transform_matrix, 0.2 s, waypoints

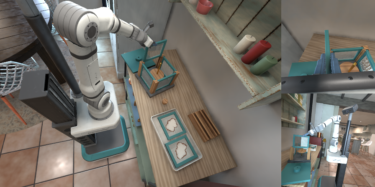R 478 286 328, 79 21 -57, 26 -97 1, 11. Base. Camera 124 -370 880, 24 46 -86, 96 -27 13
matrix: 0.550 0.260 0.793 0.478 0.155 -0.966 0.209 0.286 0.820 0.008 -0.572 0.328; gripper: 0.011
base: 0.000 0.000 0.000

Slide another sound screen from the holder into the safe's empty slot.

matrix: 0.549 0.260 0.794 0.478 0.155 -0.966 0.209 0.286 0.821 0.008 -0.571 0.312; gripper: 0.000
